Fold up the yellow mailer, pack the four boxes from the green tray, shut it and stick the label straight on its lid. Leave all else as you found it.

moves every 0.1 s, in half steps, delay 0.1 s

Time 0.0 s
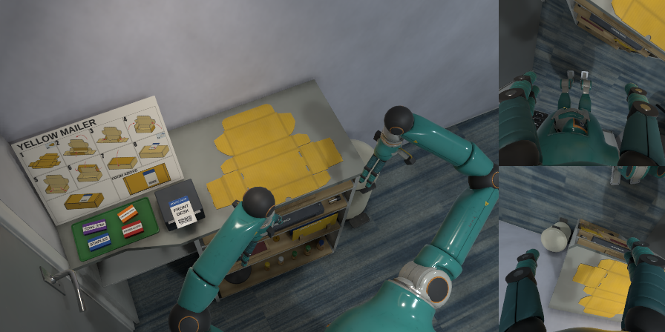C562 R584831421500600500429500429126t500425646i512574647m488574647e646807394 L496819362500600500571500570126t500575645i512426647m488426647e455787306

hold
R500496500 L500496500
R500484500e500486498 L500484500e502490502
R500470498e502470496 L502470498e504478500
R500460498502500502500e502462496 L502458498502500500500e506466499
R500450500e498462500 L500448498e510460499
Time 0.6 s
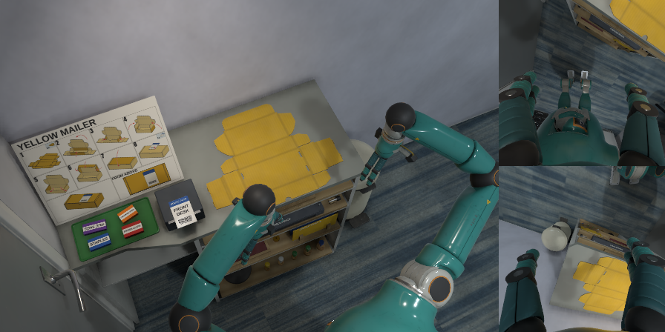C562 R584825421499600501429500429126t500425646i512574647m488574647e646802393 L496813362500600500571500570126t500575645i512426647m488426647e456783306

R500450500e498460502 L500450498e510458497
R500454500e500456498 L500454500500500502500e511456495
R500458500e502452496 L502456500e511456495
R500458498e505448493 L502456498e509454491
R500452498502500502500e505444491 L502454498502500500500e509450489
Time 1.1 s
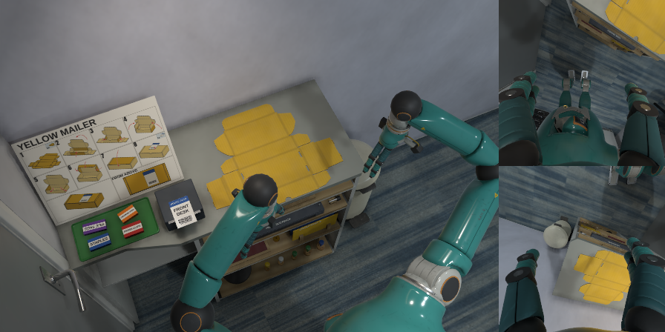C562 R585811421499600501429500430126t500425646i512574647m488574647e646789393 L496799362499600501571501570126t500575645i512426647m488426647e459771305

R500454498e505442489 L500454498e512450487
R500460500e505444489 L500458498e513454490
R500464500e505444489 L500464500e513458490
R500460500e508438485 L500460500e518454488
R500460498e507428479 L500460500e520452484
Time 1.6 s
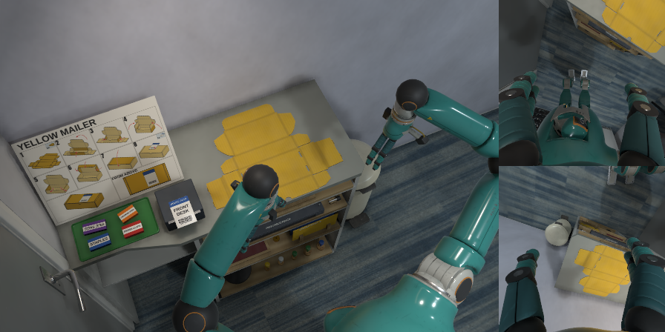C562 R585800420498600502429500430126t500425646i512574647m488574647e647773389 L497788362498600501571500570126t500575645i512426647m488426647e463758301

R500464498e507422477 L500464500e522456485
R500472500498498498500e503414472 L500472502e524462485
R498480504e498398464 L498484504498500500500e528468483
R497496506498500498500e494418469 L493500505496500498500e519484490
R498504504e492460485 L493510505e506502499
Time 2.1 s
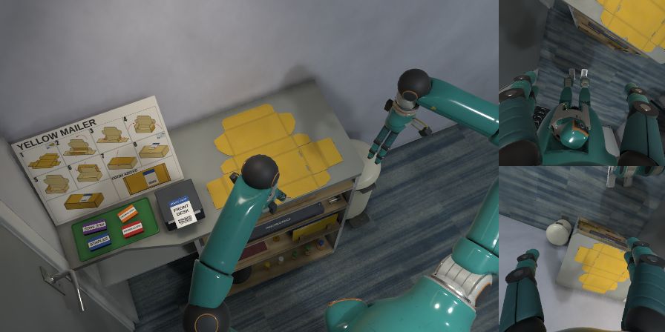C562 R584793421500600501429501429126t500425646i512574647m488574647e647749381 L496781362499600500571501570126t500575645i512426647m488426647e470748297

hold
R500496502500500502500
R502494500
hold
E509503
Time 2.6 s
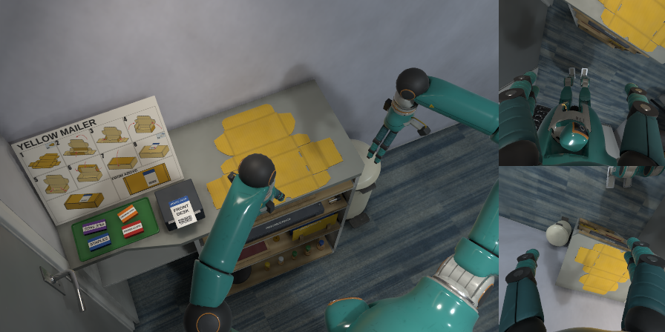C562 R584794421500600500429500429126t500425646i512574647m488574647e647749381 L496783362500600500571501570126t500575645i512426647m488426647e469750298

E532510
E563519
E586526
E590527
E572521
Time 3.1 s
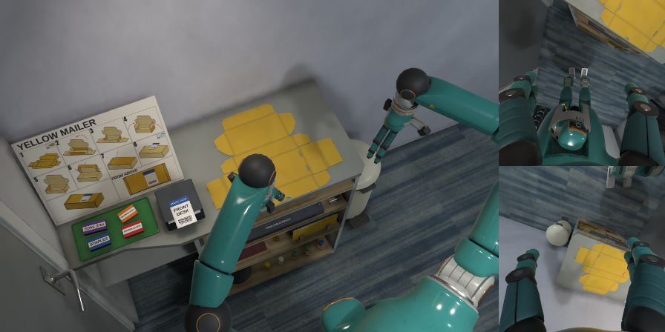C562 R584794421500600500429500429126t500425646i512574647m488574647e647749381 L496783362500600500571501570126t500575645i512426647m488426647e469750298

hold
hold
hold
hold
hold
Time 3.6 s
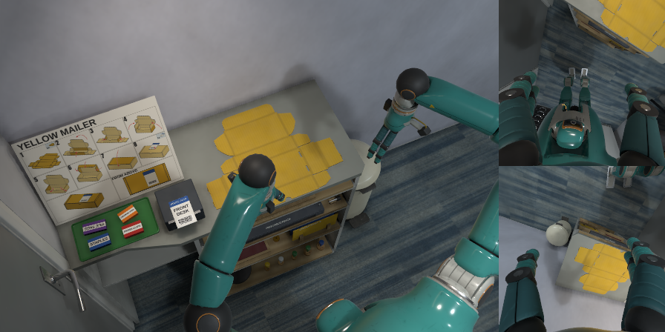C562 R584794421500600500429500429126t500425646i512574647m488574647e647749381 L496782362500600500571501570126t500575645i512426647m488426647e469750298

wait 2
Rt500507500i500493500m500493500 Lt500492500i500508500m500508500
R500498500t500512500i500488500m500488500 L500498500t500488500i500512500m500512500e501490496
Rt500511500i500489500m500489500 Lt500489500i500511500m500511500e502488494
Rt500509499i500490499m500490499 Lt500491500i500511500m500511500
Rt500507500i500489500m500489500 L501496498t500493500i500511500m500511500
Rt500506500i500489500m500489500 Lt500494500i500511500m500511500
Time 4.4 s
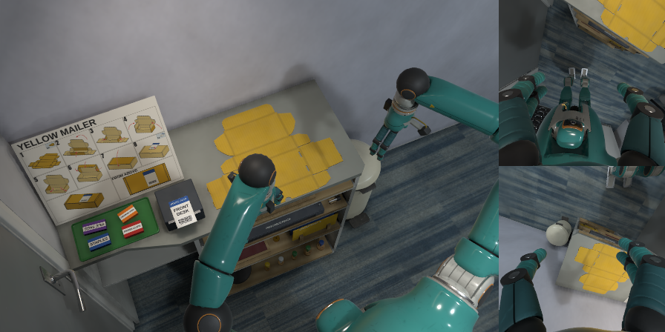C562 R584794421500600500429500429102t500439646i512558647m488558647e647749381 L496782362500600500571500570102t500561646i512441647m488441647e470748297

Rt500506500i500488500m500488500 Lt500494500i500511500m500511500
Rt500507500i500489500m500489500 Lt500494500i500511500m500511500
Rt500507500i500489500m500489500 Lt500493500i500511500m500511500
Rt500508500i500488500m500488500 Lt500492500i500511500m500511500
Rt500509500i500488500m500488500 Lt500491500i500512500m500512500 B504499496
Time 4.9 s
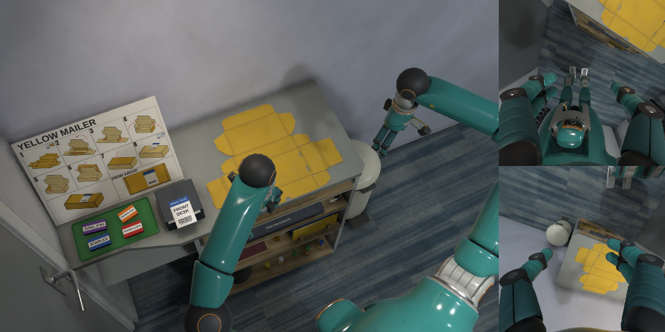C562 R584794421500600500429500429076t500449646i512542647m488542647e647749381 L496782362500600500571501570076t500551646i512458647m488458647e469748297

Rt500509500i500495500m500495500 Lt500491500i500506500m500506500 B513495486
Rt500509500i500495500m500495500 Lt500491500i500505500m500505500 B525490472
Rt500510500 Lt500491500i500504500m500504500 B537485459
Rt500503499i500496499m500496499 Lt500500499i500502499m500502499 B547480449
R499502506t500514497i500487497m500487497 Lt500491498i500510498m500510498 B554477442
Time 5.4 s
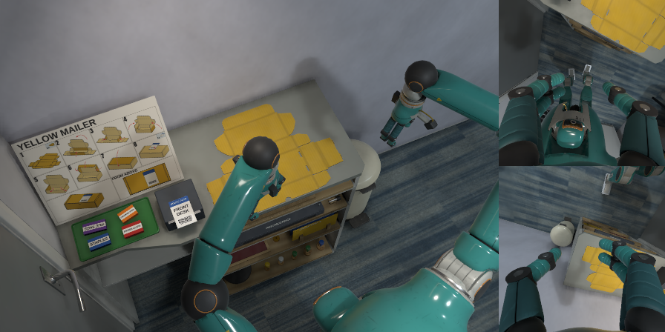C562 R593794430500600501423500436052t500463646i512532647m488532647e652749386 L499782380500600500578500563053t500538646i512468647m488468647e466748323

Rt500503500i500499500m500499500 Lt500495500i500501500m500501500 B557476438
Rt500512498i500493499m500493499 Lt500495500 B556476438
Rt500499501i500505501m500505501 Lt500495500i500501500m500501500 B553477441
Lt500499500i500498500m500498500 B548479447
B540483456
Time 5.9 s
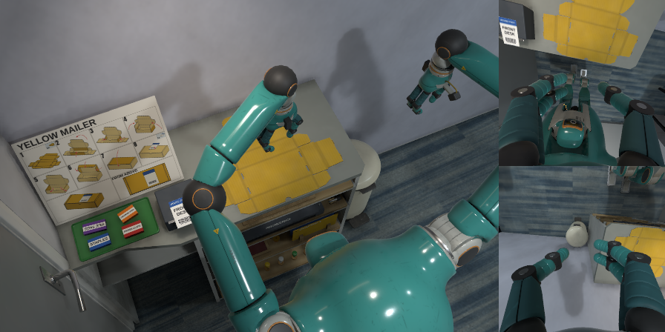C562 R618794453500600500410500457040t500471645i512528646m488528646e664749394 L515782427499600500591501542042t500531645i512472646m488472646e469748374

B529488467
B517493481
hold
hold
hold
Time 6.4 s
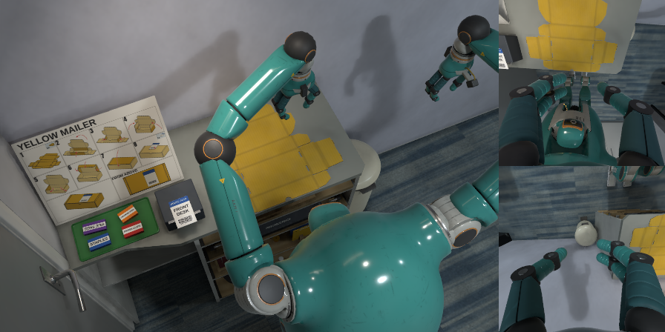C562 R627794458500600500407500463044t500469645i512530646m488530646e668749396 L522782438499600500593501536045t500532645i512470646m488470646e472748389

hold
hold
hold
hold
hold
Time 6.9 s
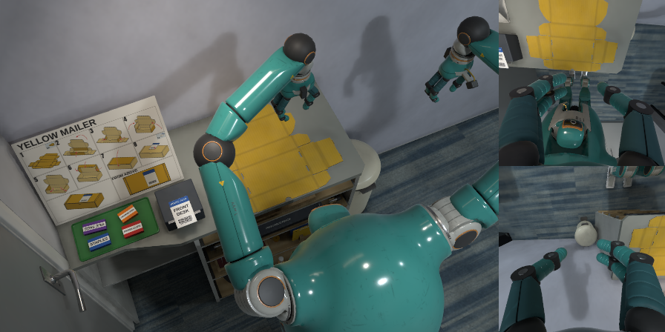C562 R626794457500600500407500463044t500469645i512530646m488530646e668749396 L522782438499600500593501536045t500532645i512469646m488469646e472748388

L500500500
hold
hold
L502500498498500498500
L509504497499500494500
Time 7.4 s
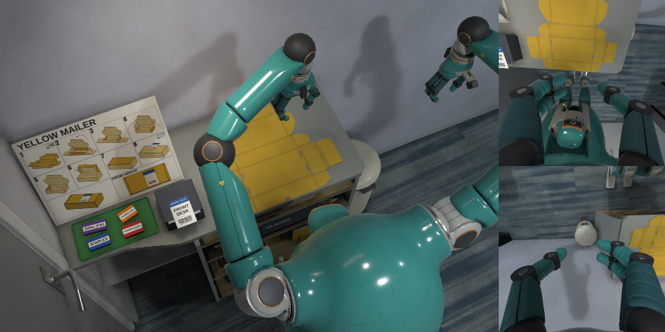C562 R626794458500600500407500463044t500469645i512530646m488530646e668749396 L522782438500600500593500536045t500532645i512469646m488469646e472748389

L514508499498500487500
L520510500496500479500e487512502
L527512497493500472500e484514501
L533512496491498468500e482520501
L540508495491496462500e479526502
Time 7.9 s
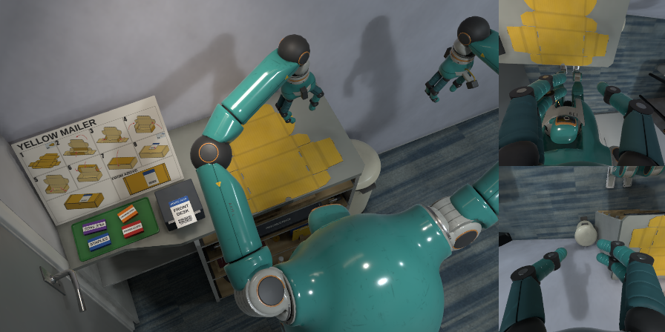C562 R626794457500600500407500463044t500469645i512530646m488530646e668749396 L528785438517598496592486537045t500532645i512469646m488469646e469752389

L545502496488494455500e475528502
L547498496484492451500e471534501
L547488498483488446500e469540501
L545474500482484440500e466542498
L539462507477480435500e462546495
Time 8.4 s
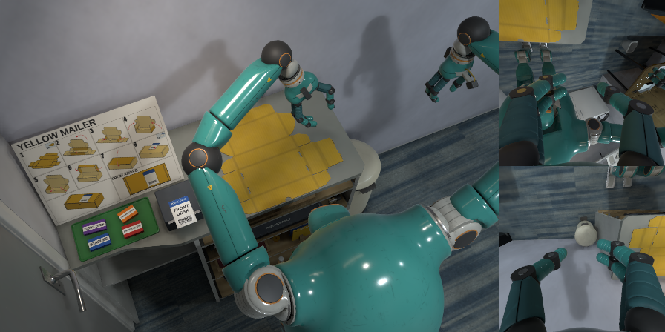C562 R626794458500600500407500463044t500469645i512530646m488530646e668749396 L543782436563576487571450550045t500532645i512469646m488469646e461761389

L530450513473476432500e463550493
L518440524470472430500e461552491
L504428533466468429500e462550487
L486426542458464429500e462552485
L471420548449464430500e463546481
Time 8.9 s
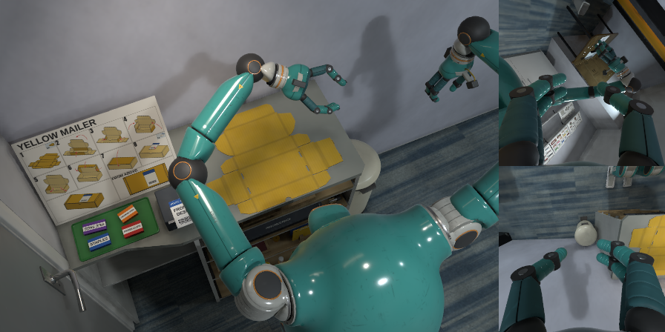C562 R626794457500600500407500463044t500469645i512530646m488530646e668749396 L547764444598519496515442580045t500532645i512469646m488469646e451774386

L459420550441466433500e465540480
L450428552432470435500e467536480
L444438553424474438500e467528478
L438452554416480438500e470524476
L434470553412484438500e470522474
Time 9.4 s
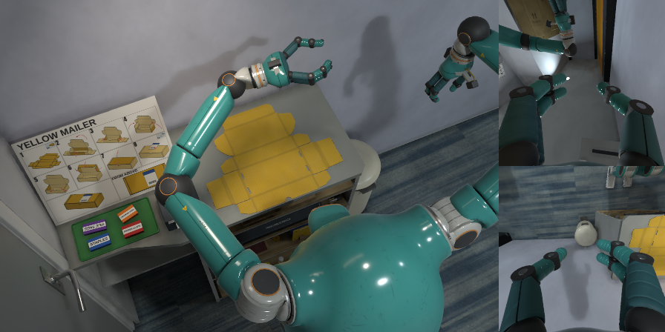C562 R626794458500600500407500463044t500469645i512530646m488530646e668749396 L535745457593473526473500596045t500532645i512469646m488469646e442782380

L429492554409486439500e472520475
L429520556405488440500e472520475
L430544552403488440500e472520473
L437568546402490444500
L441590534403488450500
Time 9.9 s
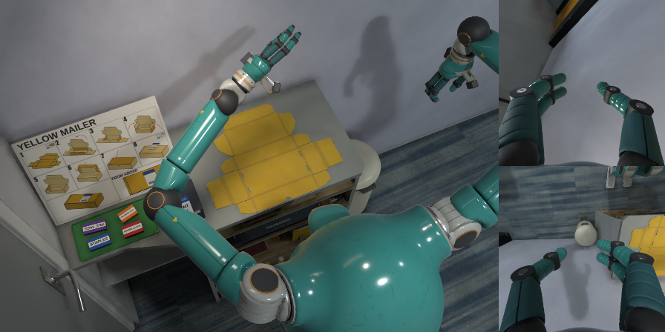C562 R626794458500600500407500463044t500469645i512530646m488530646e668749396 L516749473568468566488584553045t500532645i512469646m488469646e435786373

L443610524407484461500e477518471
L445620515418480479500e480516474
L444620504431480500500e483510479
L442618496444484520500e485506481
L442612484453492536500e489504484
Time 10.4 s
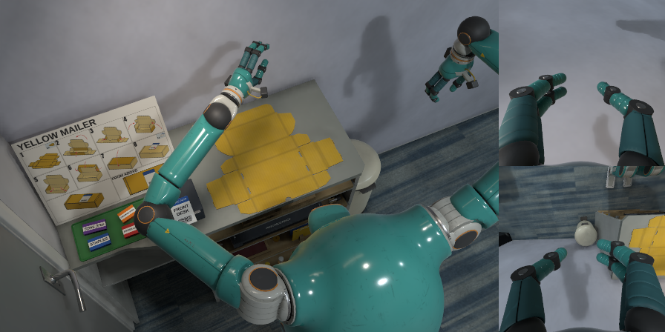C562 R626794457500600500407500463044t500469645i512530646m488530646e668749396 L498784477549520585503597476045t500532645i512469646m488469646e430790366

L444602472458500543500e490504486
L450594459460510542500e492502488
L457588448460518540500e492504488
L462576440465524536500e494502489
L465570435467528535500e494504491
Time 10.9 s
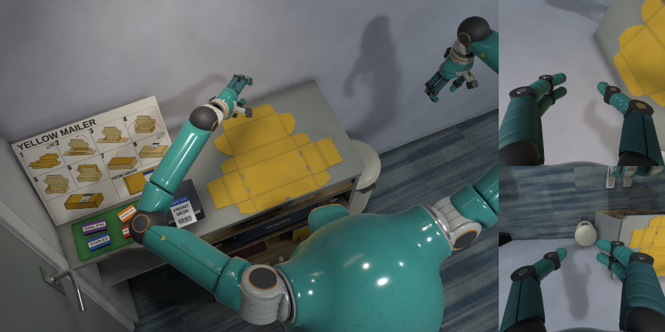C562 R626794457500600500407500463044t500469645i512530646m488530646e668749396 L486808466541561568469579448045t500532645i512469646m488469646e427791362

L467560435470534531500e495504491
L468552438473536526500e495506493
L471538446480534521500e497504493
L472536452483532517500e497508495
L475526459487532516500e499504496
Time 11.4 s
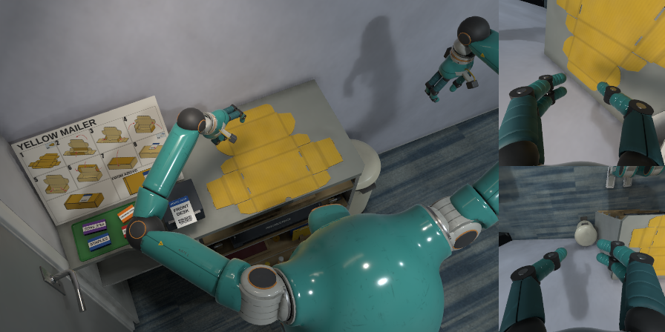C562 R626794457500600500407500463044t500469645i512530646m488530646e668749396 L477823448540584536433554449045t500532645i512469646m488469646e426793360

L478526464488530512500e498506498
L481516468490526508500e498504498
L483516473493522507500e498506498
L486510477495520505500
L489510482495516503500
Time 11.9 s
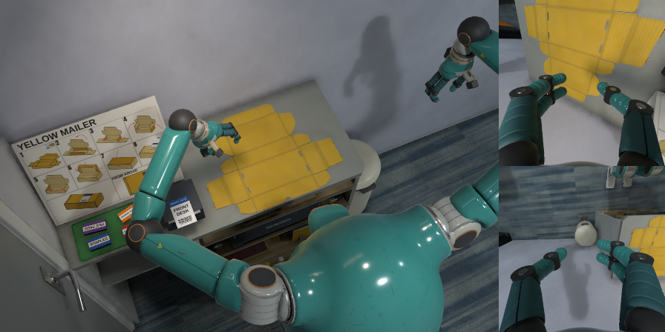C562 R626794457500600500407500463044t500469645i512530646m488530646e668749396 L472828439540589521419545462045t500532645i512469646m488469646e425794359

L490508486495512503500
L494506491498508502500
L497502495
hold
hold
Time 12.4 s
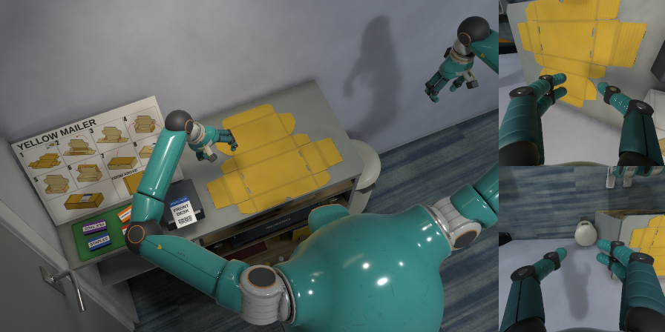C562 R626794457500600500407500463044t500469645i512530646m488530646e668749396 L470829436540590516416543467045t500532645i512469646m488469646e425795358

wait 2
R496502501499498504500
R488506500500494510500
R480512500501490514500
R471514501502486521500e507508497
R461516501501484527500
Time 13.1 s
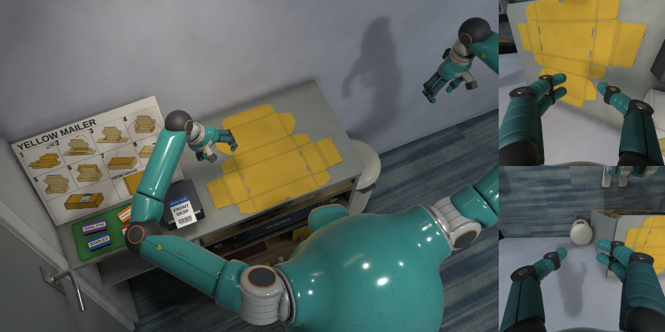C562 R622796458490599500410491456044t500469645i512530646m488530646e669751396 L470829436540590516416543467045t500532645i512469646m488469646e425794358

R453516502502482535500
R445516502505480540500
R437510503508478546500
R428506505511480551500
R423500509513482555500e516532501
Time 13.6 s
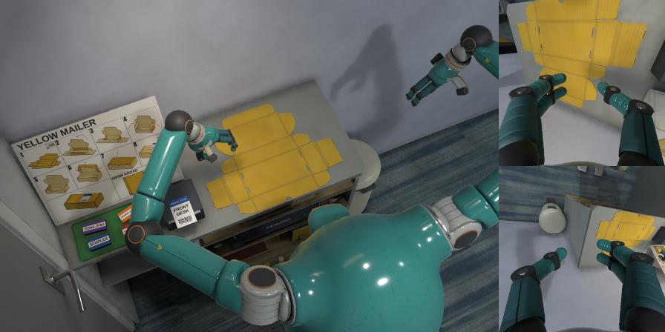C562 R607799458457590500427465441044t500469645i512530646m488530646e673757395 L470829436540590516416543467045t500532645i512469646m488469646e425794358

R421490512516484560500e517536505
R418480518519488562500e517546509
R419472524521494565500e514550511
R423472531521502563500e510552514
R429470542522510561500e507554518
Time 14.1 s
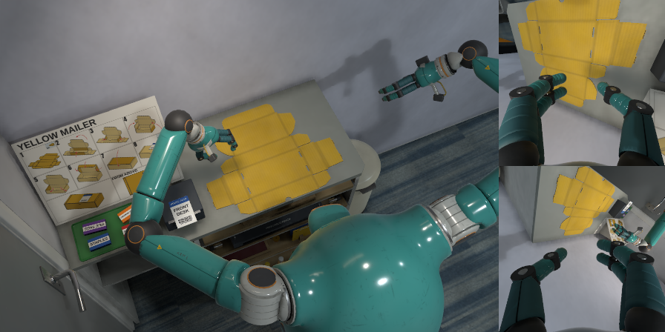C562 R586794463416554505460444427044t500469645i512530646m488530646e676768398 L470829436540590516416543467045t500532645i512469646m488469646e425794358

R436472552520518558500e502554523
R443478557515526551500e496552522
R453498561511532543500e491550527
R456516563505536531500e484546534
R457536559498538520500e480544535
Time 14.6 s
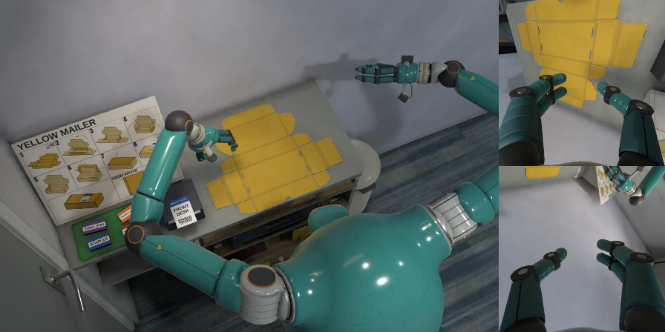C562 R570789478405510530471439426044t500469645i512530646m488530646e674781405 L470830436540590515416543467045t500532645i512469646m488469646e425795358

R454564551491538506500e475544538
R454592543483534493500
R454602532479530482500e464536544
R454604520476526473500e459530546
R458606509472520465500e455524545
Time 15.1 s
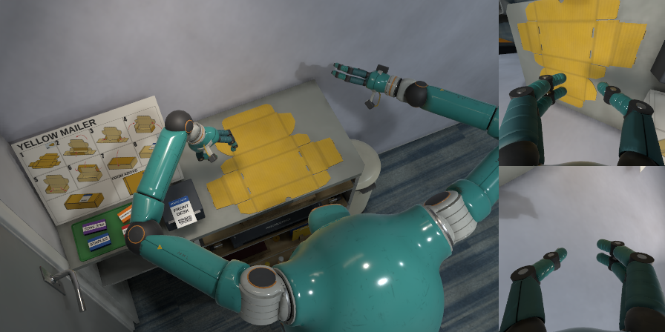C562 R558812491421521558445433449044t500469645i512530646m488530646e665791416 L470829436540590516416543467045t500532645i512469646m488469646e425794358

R461600501468514462500e451518546
R464582496468508462500e447512545
R467572490466504461500e445510545
R470552485466500463500e444502543
R470538474463494467500e442498538
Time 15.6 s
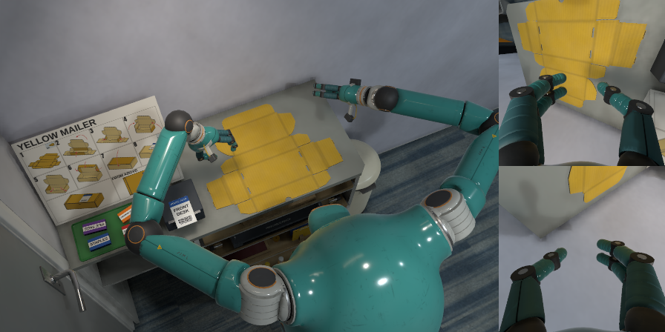C562 R550833490437558552423443471044t500469645i512530646m488530646e651795428 L470829436540590516416543467045t500532645i512469646m488469646e425795358

R469522468463490471500e443496535
R470508462464486473500e443494533
R471500456465484478500e446492529
R472490452469482480500e451490526
R474480451472480485500e453488522
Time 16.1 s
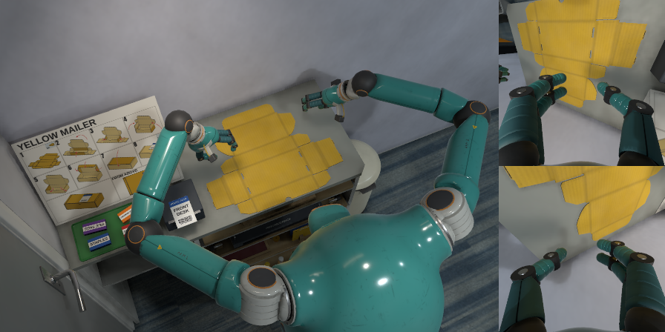C562 R541837478452585519413456477044t500469645i512530646m488530646e637793436 L470829436540590516416543467045t500532645i512469646m488469646e425794358

R477478449474478487500
R480474454475478490500
R483476458479480492500
R486478465483484493500
R489482472487486496500
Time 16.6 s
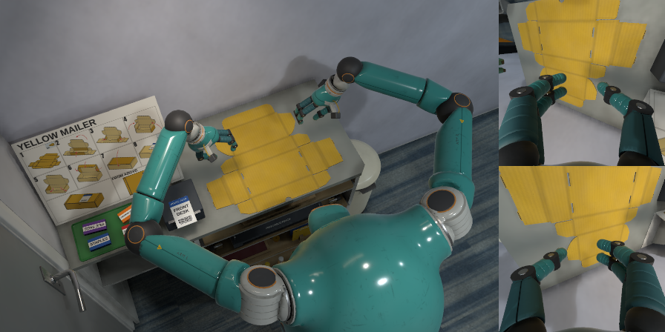C562 R537832466458590493414458471044t500469645i512530646m488530646e627791440 L470829436540590516416543467045t500532645i512469646m488469646e425794358

R494486479491488496500
R496490487494494499500
R499496494
R500500498498500500500
R500500500
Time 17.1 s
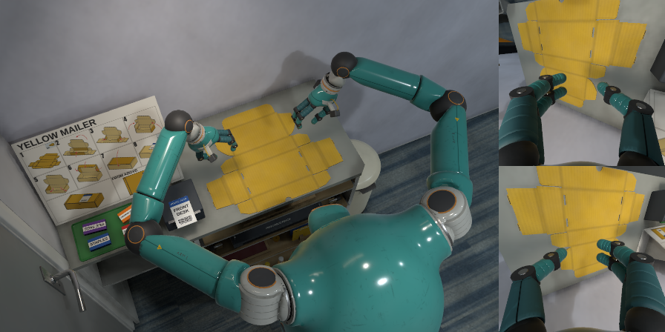C562 R535829461460591485416457467044t500469645i512530646m488530646e625790440 L470829436540590516416543467045t500532645i512469646m488469646e425794358

hold
hold
R501520504 L499518504
R504548513 L498548510500500502500
R506576521500502500500 L496578513
